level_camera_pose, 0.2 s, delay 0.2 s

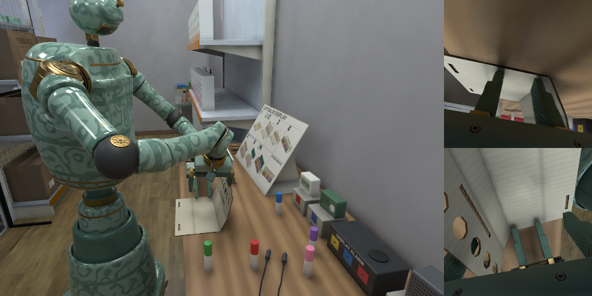R -46 420 792, -16 93 33, -98 -11 -17, 110. L -73 488 867, 10 73 -68, 99 0 15, 36. Base. Camera 506, 0 33 94, 100 1 0
R489605448484593533402489483110 L482622467510573432599500515036 B500500500

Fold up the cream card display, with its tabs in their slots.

R488606447486593533402491484110 L482627467510575435599501516036
